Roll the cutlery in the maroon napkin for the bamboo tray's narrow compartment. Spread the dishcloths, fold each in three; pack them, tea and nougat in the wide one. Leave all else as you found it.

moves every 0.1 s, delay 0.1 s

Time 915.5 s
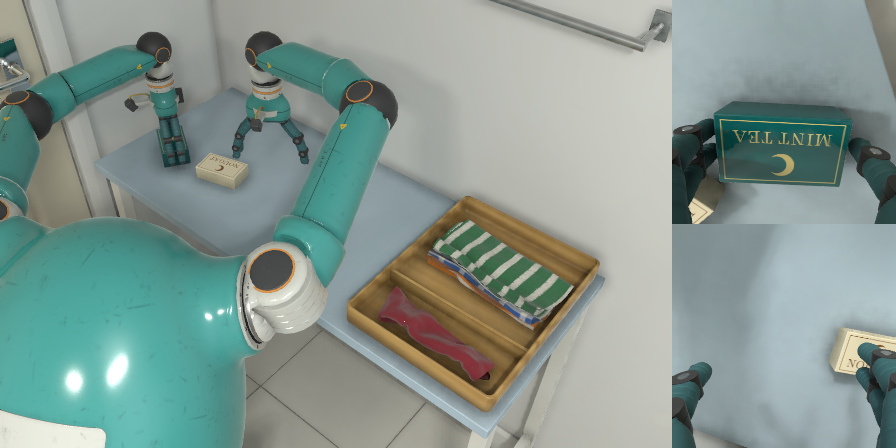C543 R464714538500600500402500518126t500428645i512571647m488571646e512649479 L404733572500600500468500595115t500567646i512435647m488435647e356678515

Lt500491500
Lt500494500i500504500m500504500
Li500505500m500505500
Li500505500m500506500
Lt500499500i500505500
Lt500498500i500505500m500505500
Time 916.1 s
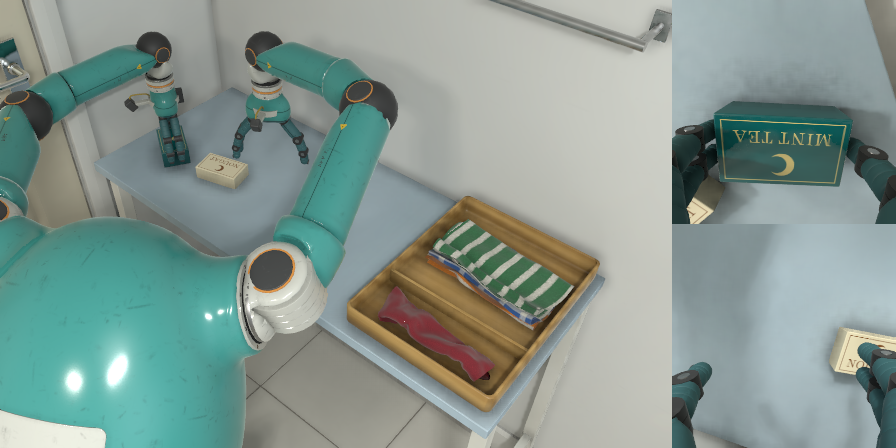C543 R464714538500600500402500518126t500428645i512571647m488571646e512649479 L404733572500600500468500595101t500560646i512441647m488441646e356678515

Lt500497500i500505500m500506500
Lt500502500i500501500m500501500
Lt500495501i500504501m500504501
Lt500487501i500509501m500509501
L500500500500501500500t500481501i500513501m500514501
Li500513501
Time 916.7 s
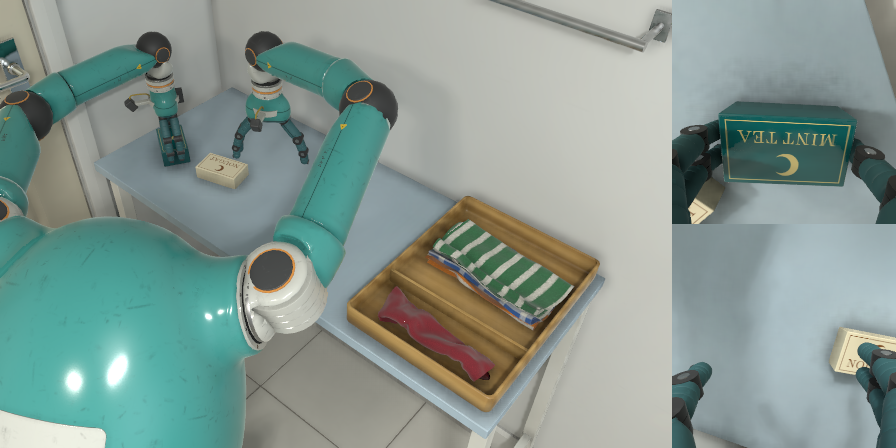C543 R464714538500600500402500518126t500428645i512571647m488571646e512649479 L404733572500600500468500595096t500558646i512445647m488445647e356678515

Lt500481500i500515500m500515500
hold
L500499500
R495501501500502499500 L500494499
R490501503500503499500 L500487499
R484501505500504500500 L499480499
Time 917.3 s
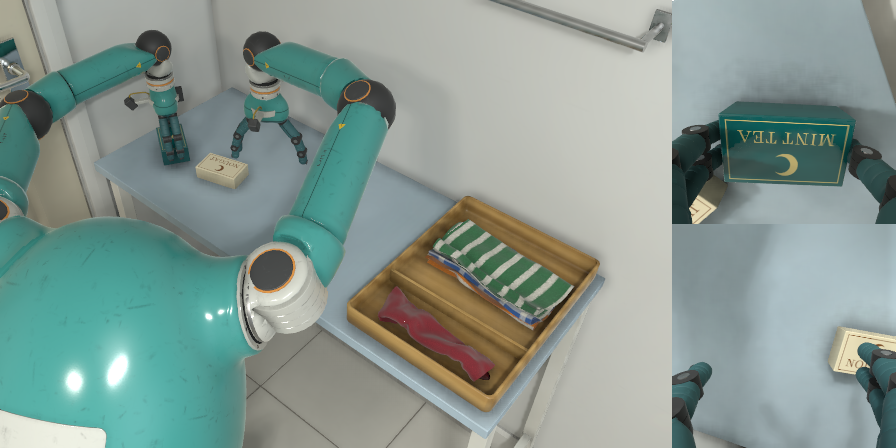C543 R463714538500600500402500520126t500428645i512571647m488571646e511649480 L404731572500600500469500595093t500557646i512446647m488446647e356678515

R481502507500505500500 L498476499500499500500
R479503508500505500500 L497474497500498500500
R480504508500505500500 L496476494500496500500
R480504509500505500500 L493476491500495500500
R481504509500504500500 L491477488500495500500
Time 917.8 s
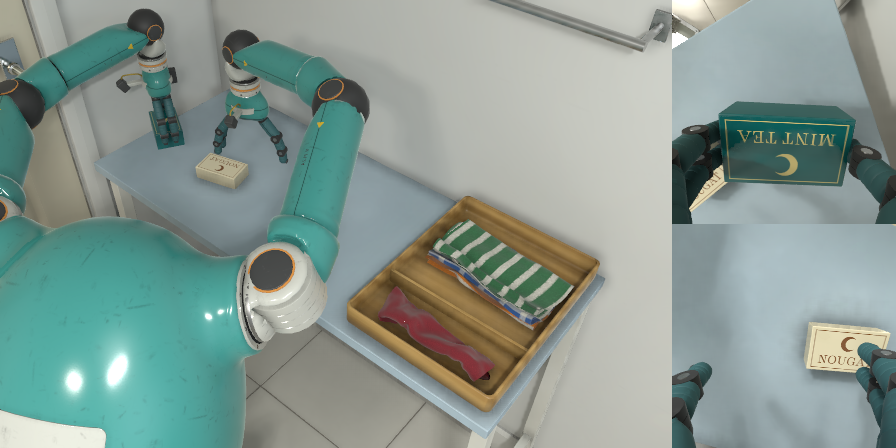C543 R452716542500600499404501529126t500428645i512571647m488571646e501651484 L402718570500600500464500593093t500557646i512446647m488446647e354672515

R481505509500504500500 L489479486500495500500
R481506509501504500500 L489482485500495500500
R481506509501503500500 L489485484499493500500
R482507509500503500500 L490488483499491500500
R483507509500504500500 L491492482499491500500
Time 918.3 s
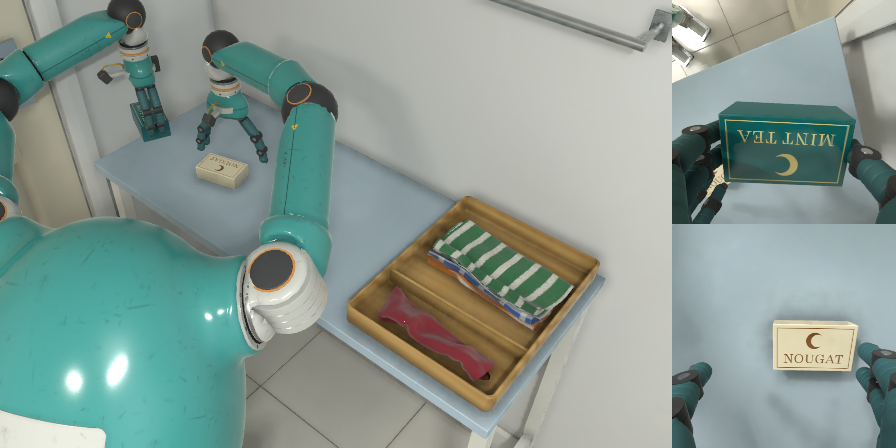C543 R442718547500600500407500536126t500428645i512571647m488571646e488655487 L396708562500600501454500589093t500557646i512446647m488446647e344667512

R485507508500503500500 L492494484500492500500
R489506506500502500500 L494495486500494500500
R492504505501502500500 L496497489499496500500
R496502503501501500500 L497499495
L499500499
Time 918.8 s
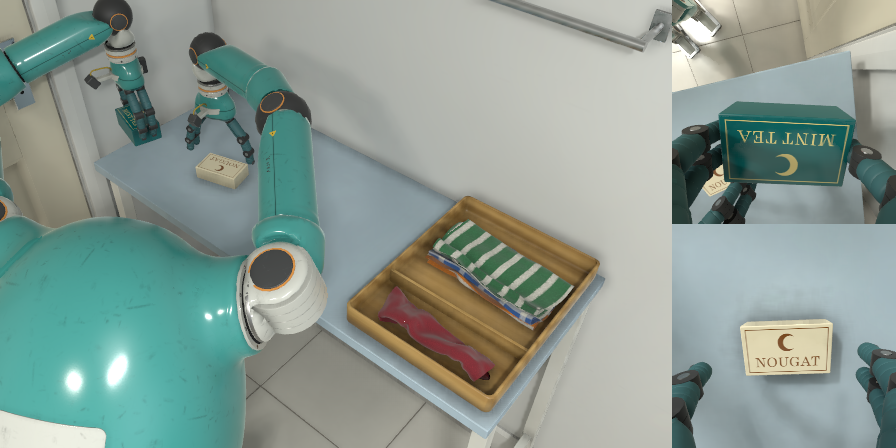C543 R435722551500600500408500540126t500428645i512571647m488571646e477660488 L393705554500600500443500582093t500557646i512446647m488446647e337666509

hold
hold
R500507500t500503500i500499500m500499500
R500515500t500511503i500492502m500492502
R500519500500501500500t500504500i500497500m500496500
R499519500t500508502i500494502m500493502
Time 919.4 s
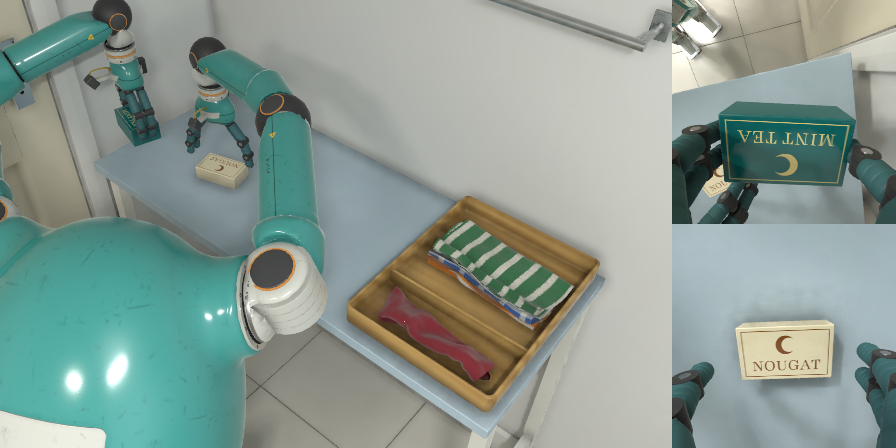C543 R435725551500600500408500540121t500431646i512569647m488569647e477662489 L393705554500600500443500583093t500557646i512446647m488446647e337666509

R499518500t500519503i500486503m500485503
R500516500t500500501i500499500m500498500
R500510500t500506501i500493501m500493501
R499504500t500488496i500507497m500508497
Rt500491497m500507498
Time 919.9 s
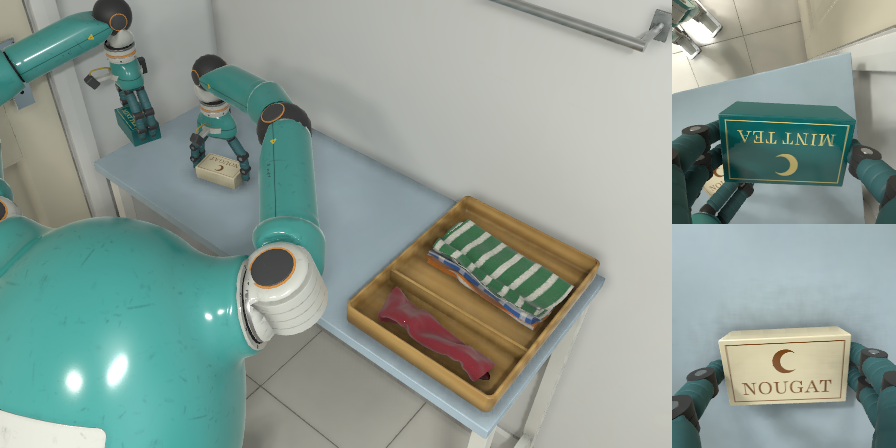C543 R435734551500600500409500541102t500441649i512560649m488560649e477666489 L393705554500600500444500583093t500557646i512446647m488446647e337666509

Rt500491497m500507498
Rt500505499i500499499m500498499
Rt500509500i500496500
Ri500495500m500495500
Rt500503500i500495500m500495500
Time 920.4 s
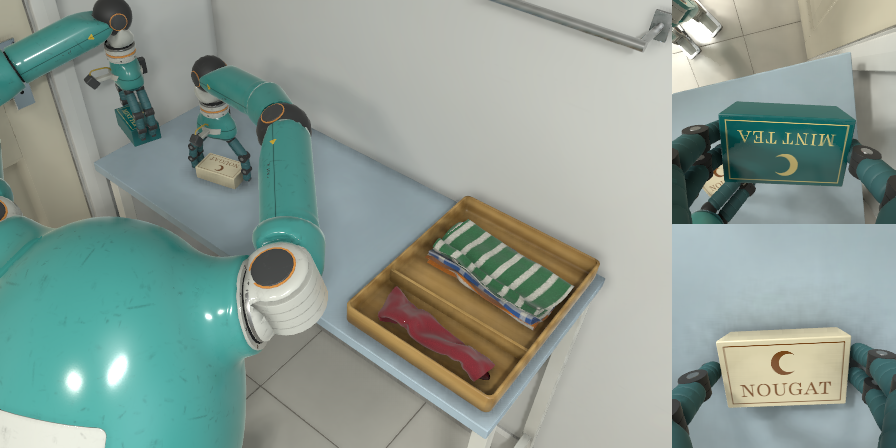C543 R435734551500600500409500541107t500439646i512563647m488562647e477666489 L393705554500600500444500583093t500557646i512446647m488446647e337666509

Rt500500499i500495500m500495500
Ri500495500m500495500
Rt500501500i500495500m500495500
Rt500503500i500495500m500495500
Rt500500501i500499500m500499500
Rt500507501i500495501m500495501
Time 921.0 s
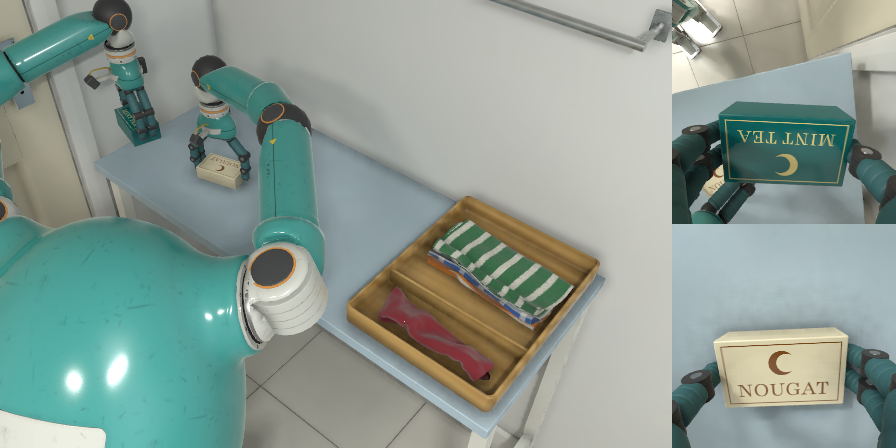C543 R435734551500600500409500541098t500441645i512556647m488555646e477666489 L393705554500600500444500583093t500557646i512446647m488446647e337666509

Rt500514501i500490501m500490501
Rt500519501i500486501m500486501
hold
R500499500t500519500i500485500m500485500 L500500500500499500500
R501492500500501501500 L501500499500498500500
R501484499 L502499499500496500500
R502478499 L504499498500493500500
R504475498 L506500497500491500500
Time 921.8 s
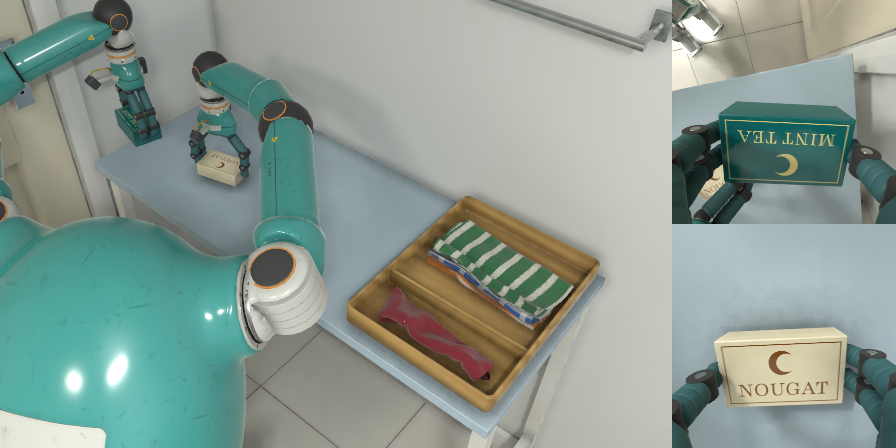C543 R435730551499600500409500542094t500443645i512554647m488554647e478664489 L393705554500600500441500581093t500557646i512446647m488446647e337666509

R509477496500499500500 L509500495500491500500
R512480495500498500500 L512500494500491500500
R518483493500497500500 L513501494500491500500
R522483492500497500500 L514502494500491500500
R526485491500497500500 L516502493500491500500
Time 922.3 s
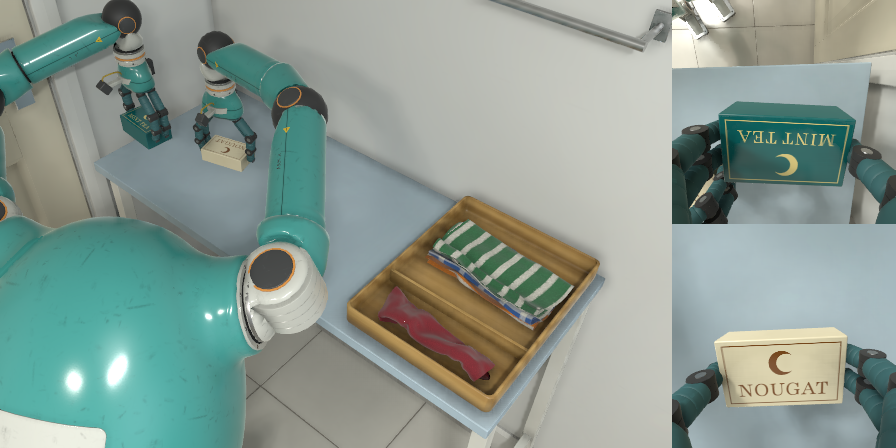C543 R441719548500600500408499539094t500443645i512554647m488554647e486656488 L398706551500600500428500569093t500557646i512446647m488446647e339666510

R528487489500497500500 L516501493500491500500
R529490489500497500500 L516501493500491499500
R527493489499497500500 L516501493500492499500
R526495489499497500500e525490489 L517502493500492500500e510497504
R525496490500497500500e524490488 L518502493500491500500
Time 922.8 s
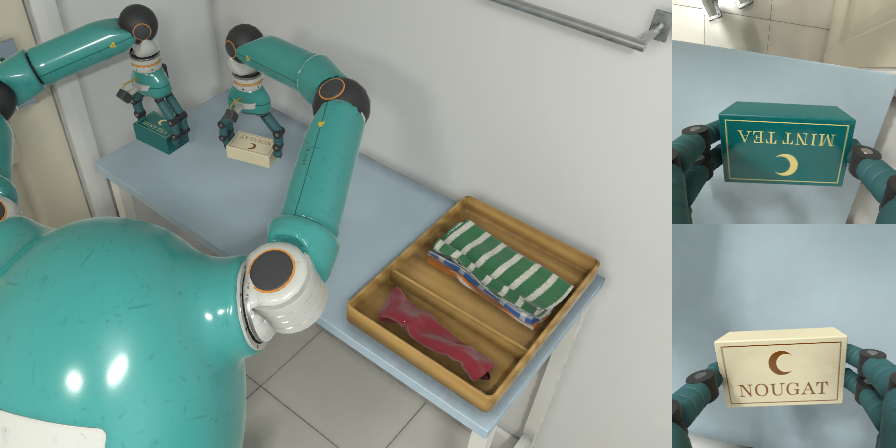C543 R456713543499600501406499534094t500443645i512554647m488554647e502650483 L407706548500600500417500556093t500557646i512446647m488446647e344666512

R525497490500497500500e524495489 L519501493500491500500
R525498489499497500500 L519501494500491500500
R525498489499497500500 L520502494500491500500
R526498489500497500500 L521502493500491500500
R526498488500497500500 L522501492500491500500
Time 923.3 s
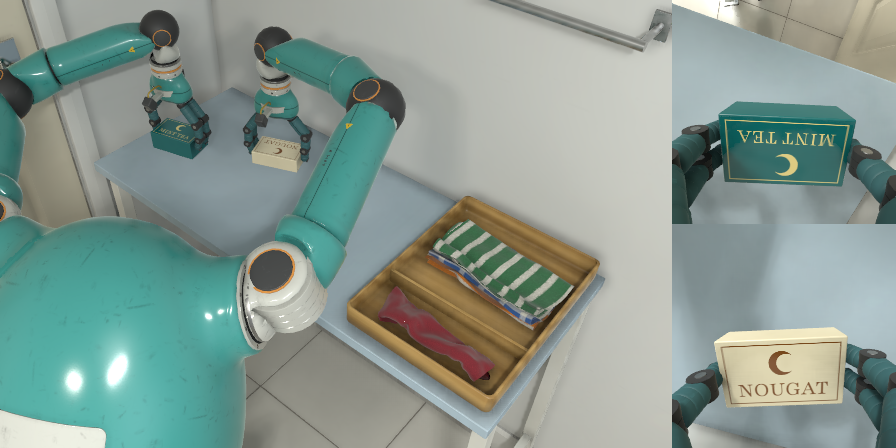C543 R470711537499600500404499528094t500443645i512554647m488554647e516647477 L418708544500600501409500541093t500557646i512446647m488446647e351666514

R526498488500497500500 L522501492500491500500
R524499489 L521502493500492499500
R522500490499498500500 L519502494500493499500
R517500492499498499500 L515501495500494500500
R512499494 L511501496500496500500
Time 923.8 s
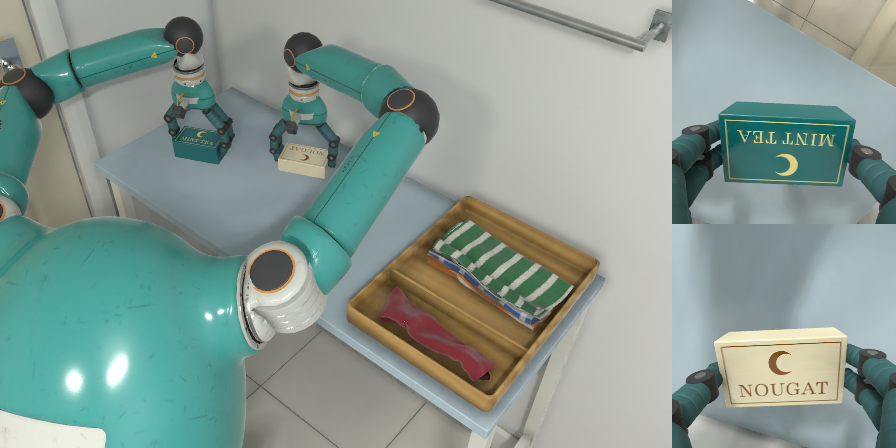C543 R483711531499600500403499523094t500443645i512554647m488554647e527647469 L429709540500600501403500525093t500557646i512446647m488446647e360666515

R506499497500499500500 L506500498
hold
hold
hold
B500499499
B498495495
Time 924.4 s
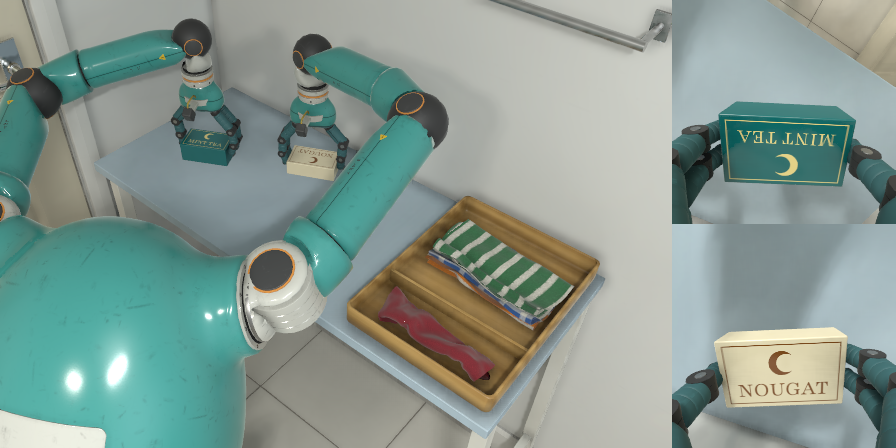C543 R487710529499600500402499522094t500443645i512554647m488554647e530647467 L432709539500600501402500522093t500557646i512446647m488446647e363666515

B497491490
B495486484
B494481479
B492477475
B491474471
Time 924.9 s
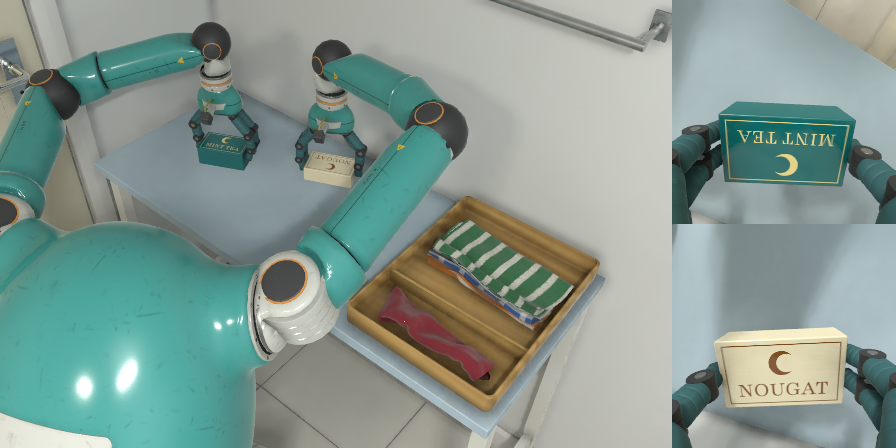C543 R498710523500600500404500526094t500443645i512554647m488554647e538647459 L444709535501600501404500527093t500557646i512446647m488446647e374666514

B490471467
B489469464
B488467462
L500500500500499500500 B487465460
B487464459
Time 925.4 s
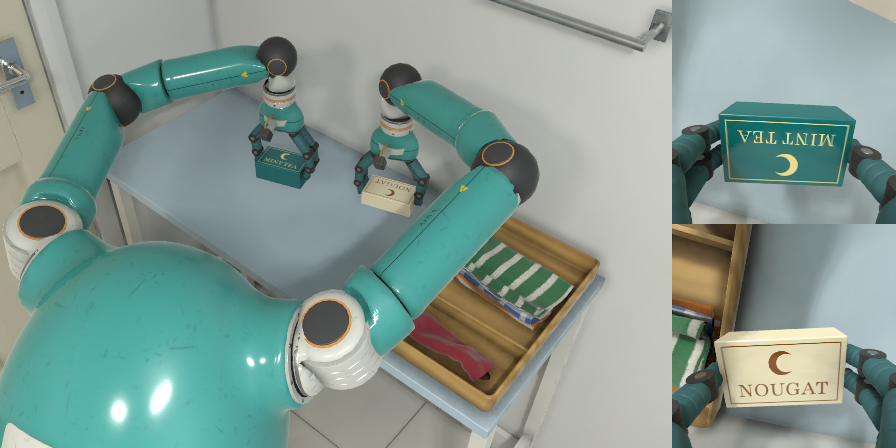C543 R528710502499600500408500539094t500443645i512554647m488554647e560647433 L476709521500600501408500539093t500557646i512446647m488446647e404666509

B487464459
B487464460
R499500500 B487465461
B488467463
B489470465
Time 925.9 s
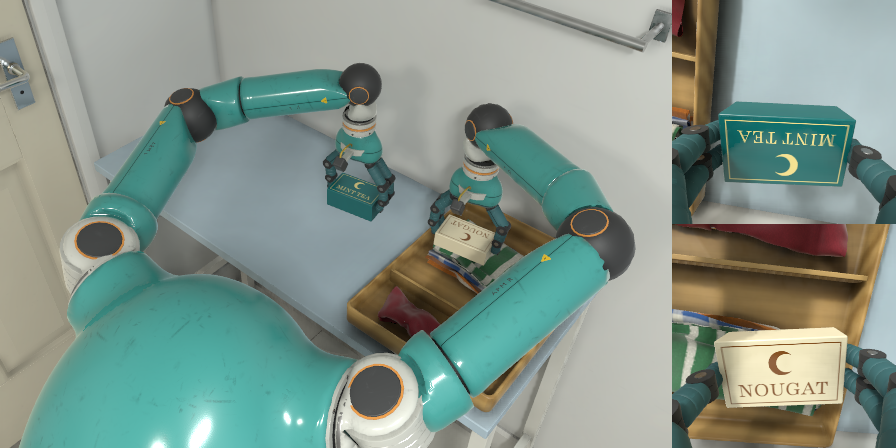C543 R560710471499600500415499553094t500443645i512554647m488554647e581647398 L512709498500600500415500552093t500557646i512446647m488446647e439666498

B490473468
B492476473
B493479477
B494484482
B496488487
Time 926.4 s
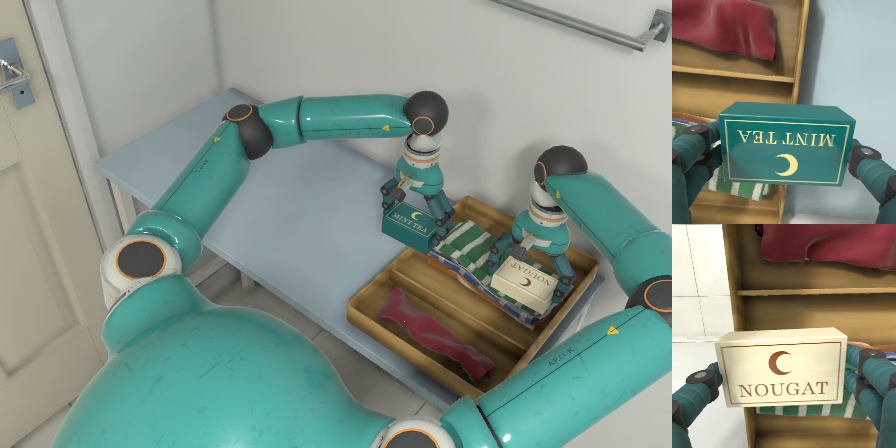C543 R581711445499600500422499562094t500443645i512554647m488554647e593647371 L536709478500600500421500561093t500557646i512446647m488446647e463666487

B498493492
hold
hold
hold
hold
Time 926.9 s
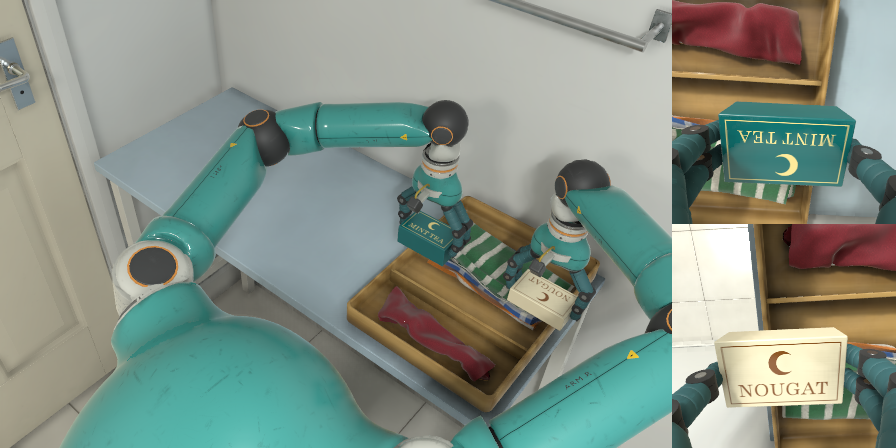C543 R585711439499600500423499564094t500443645i512554647m488554647e595647365 L541709473501600500423500564093t500557646i512446647m488446647e469666484

hold
L502502497
L505504493
L508507490500501500500
L509509489
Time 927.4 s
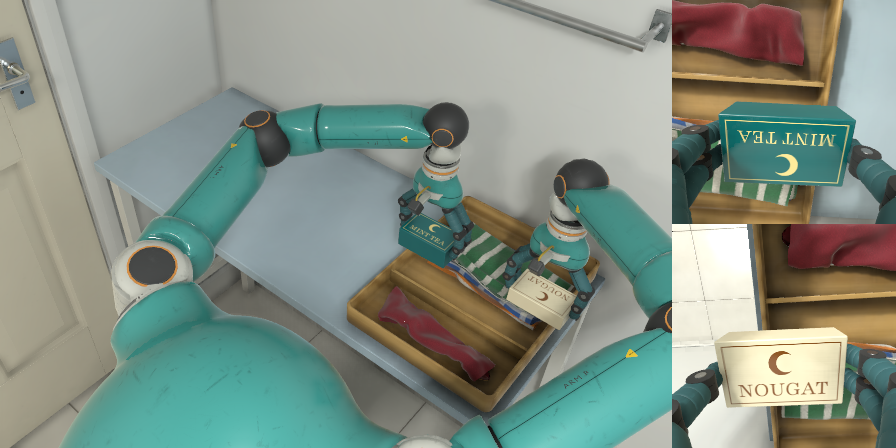C543 R585710440500600500423500564094t500443645i512554647m488554647e595647365 L542710472501600500423500563093t500557646i512446647m488446647e470666483

L508511489500501500500
L507511491500502500500
L505511493
L503512495
L501513498500501500500
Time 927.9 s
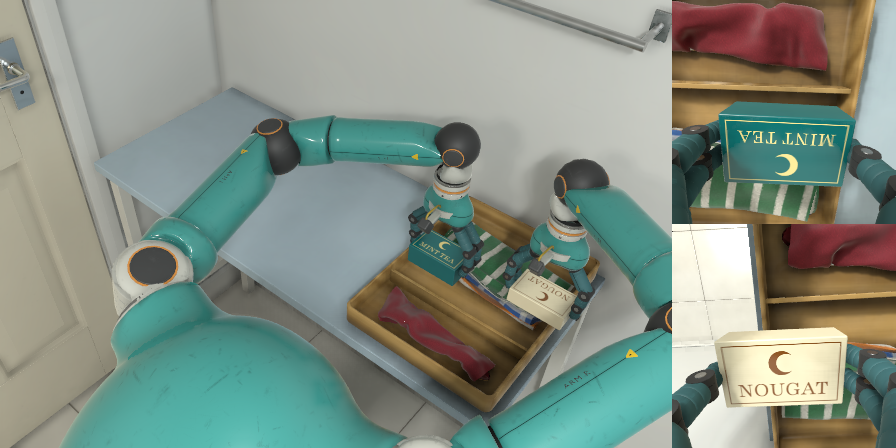C543 R585711439500600500423500564094t500443645i512554647m488554647e595647365 L546716467500600500424500566093t500557646i512446647m488446647e474669481

L500514499
L500514500
L500515500
L500514500
L500513500
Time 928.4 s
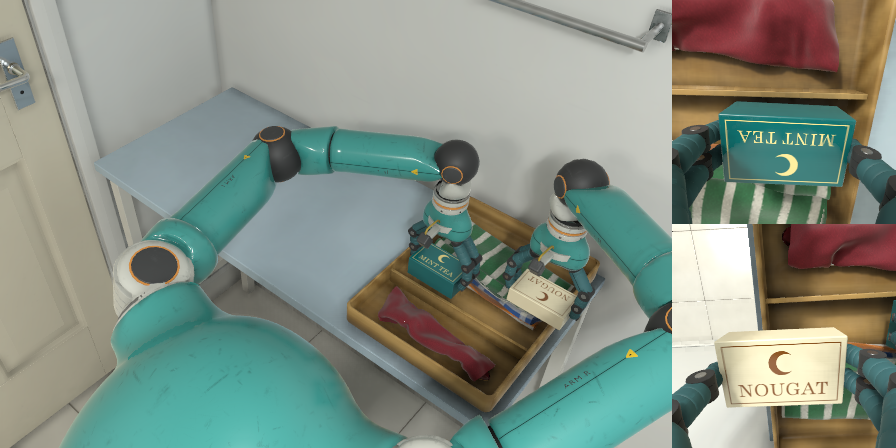C543 R585711439500600500423500564094t500443645i512554647m488554647e595647365 L546723466500600500425500566093t500557646i512446647m488446647e474673482

L500511500
L500508500
hold
hold
hold
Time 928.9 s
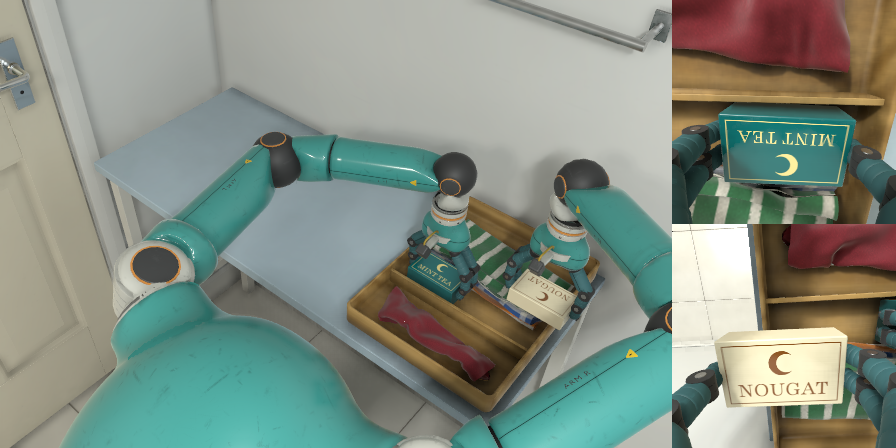C543 R585711439500600500423500564094t500443645i512554647m488554647e595647365 L546729466500600500425500566093t500557646i512446647m488446647e474676482

L500500500
hold
L500501500
L500502500
L500503500
L499503500
L499504500499500501500
L499504500
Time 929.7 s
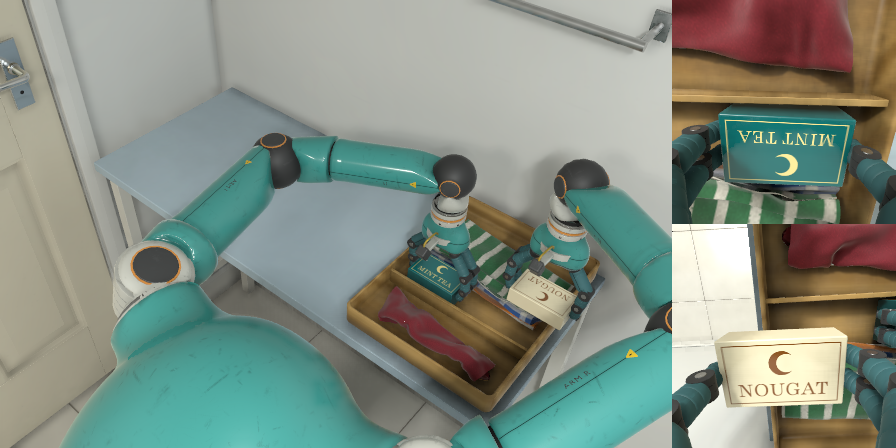C543 R585711439500600500423500564094t500443645i512554647m488554647e595647365 L546730466500600500425500566093t500557646i512446647m488446647e474677482

L500504500
L500503500
L500500500
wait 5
Lt500483500i500513500m500513500
Lt500492501i500506501m500506501
Lt500501500i500499500m500499500
Lt500502500i500498500m500498500
Lt500503500i500497500m500497500
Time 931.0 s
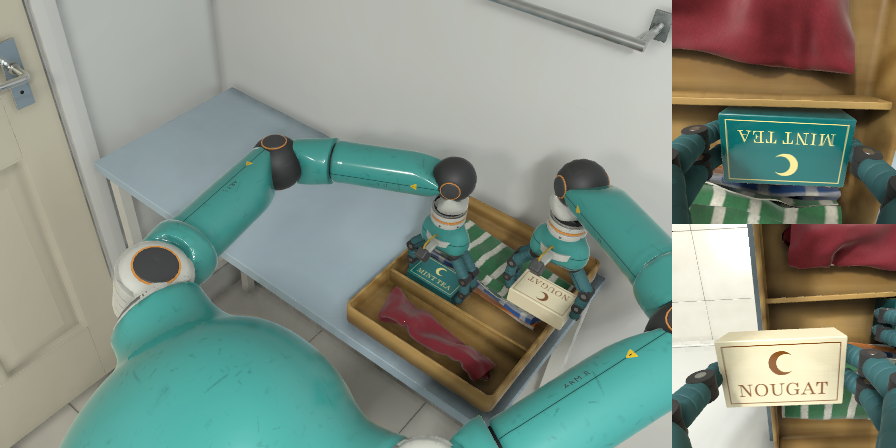C543 R585710439500600500423500564094t500443645i512554647m488554647e595647365 L546731466500600500425500566097t500559645i512445647m488445647e474677482

Lt500503500i500497500m500497500
Lt500505500i500494500m500494500
Lt500503500
hold
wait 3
R498500500 L500493501t500499500
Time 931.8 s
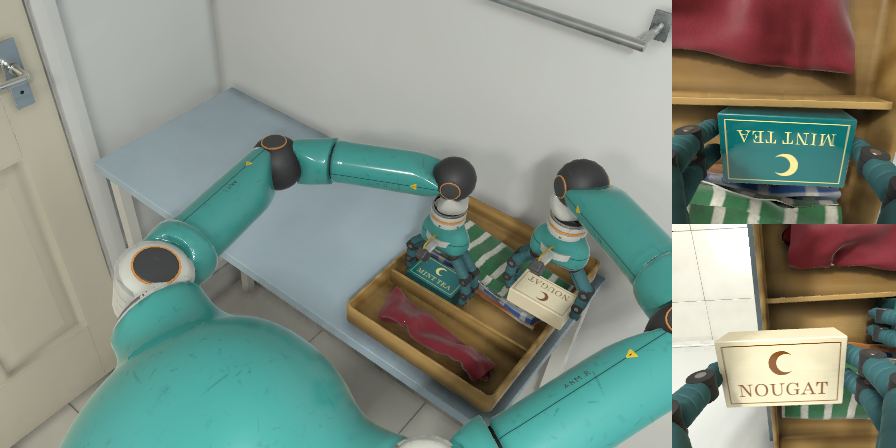C543 R585711439500600500423500564094t500443645i512554647m488554647e595647365 L546731466500600499425500566109t500564645i512438647m488438647e474677482

R496501501 L500486501
R494501502500500499500 L500481500
R493502502 L499478499501499500500
R492502502 L499478500
R492502502 L499481501
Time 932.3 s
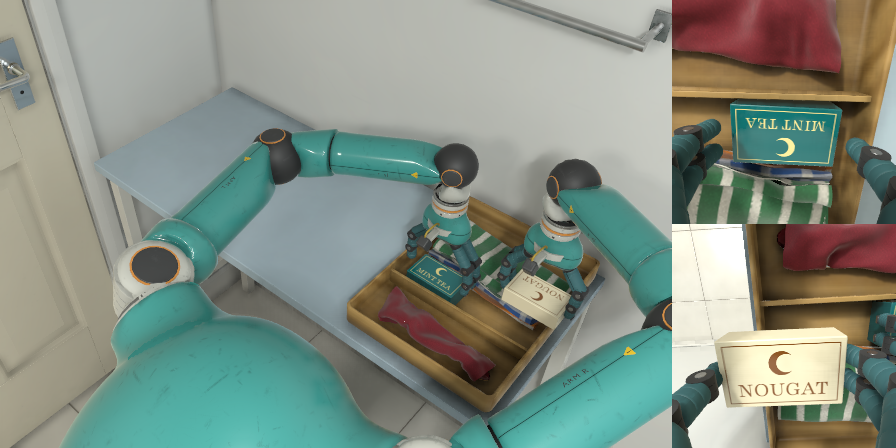C543 R582711440500600500423500564094t500443645i512554647m488554647e594647366 L546723466500600500425500566108t500563645i512438647m488438647e474673482

R492502503 L497484502
R492502503 L493486504
R492503503 L487487508
R492503503 L483487511
R493502503 L480489512
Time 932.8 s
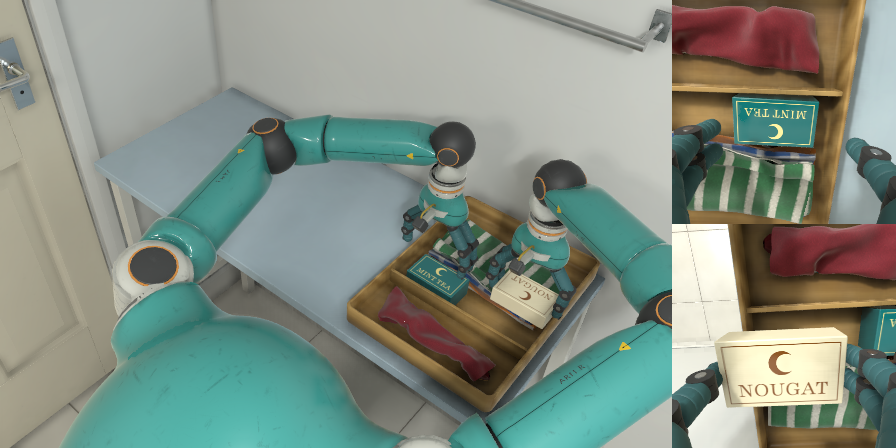C543 R578713442500600500423500564094t500443645i512554647m488554647e593647368 L543714468500600501424499566108t500563645i512438647m488438647e471669483

R494503503 L479490513
R494504503 L478491513
R494504503 L479493512
R494504502 L480494510e478491506
R495505502 L481494510e477487504
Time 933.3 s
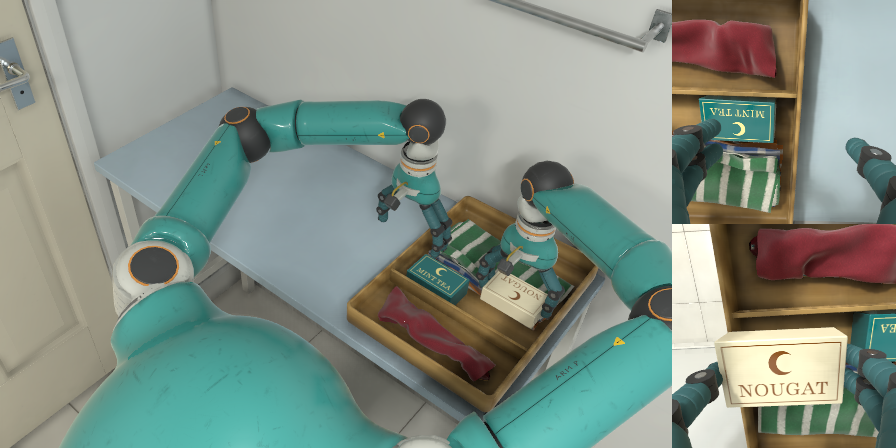C543 R574715443500600500423500564094t500443645i512554647m488554647e592647371 L531709475500600501424500566108t500563645i512438647m488438647e460667487

R495505502 L481494509500500500500e479489503
R495506503 L480495509
R495508502 L479496508
R496506502 L480495508
R497506502 L481497507
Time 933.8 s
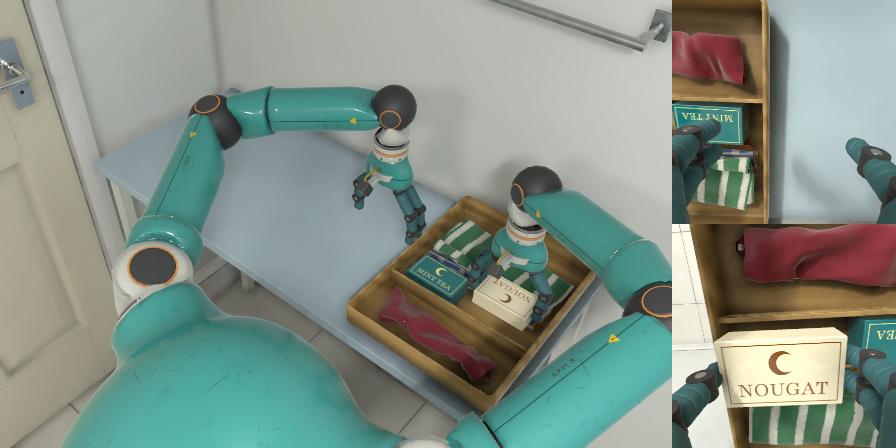C543 R572718445500600500423500564094t500443645i512554647m488554647e592649373 L520706480500600501424500565108t500563645i512438647m488438647e448662489

R497506502 L482498507
R498505501 L486499505
R498504501 L490500504
hold
hold
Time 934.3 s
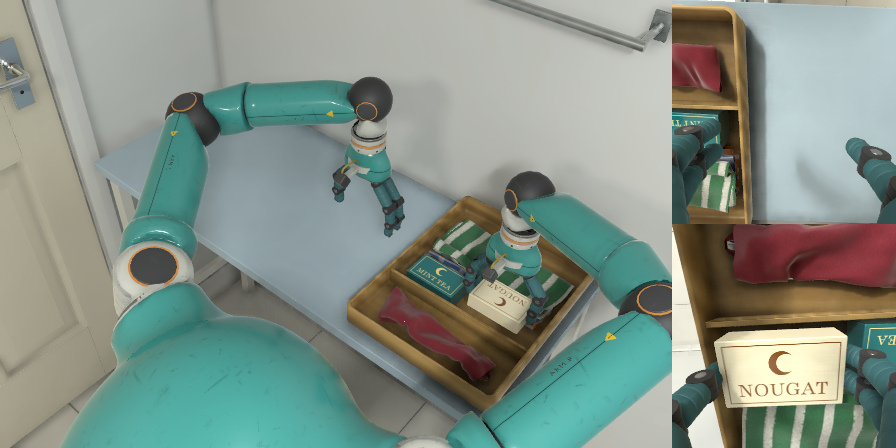C543 R570721445500600500423500564094t500443645i512554647m488554647e591650374 L512705483500600501424500566108t500563645i512438647m488438647e439662490

hold
hold
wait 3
R500505500
R500510500
R499512500
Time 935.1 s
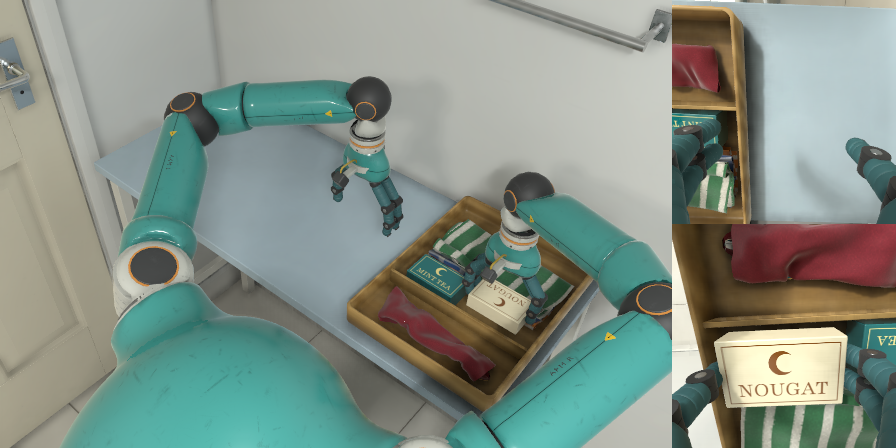C543 R570722446500600500423500564094t500443645i512554647m488554647e592651374 L511705484500600501424500566108t500563645i512438647m488438647e439662490

R500511500
R500512500
R500511500
R500507499
hold
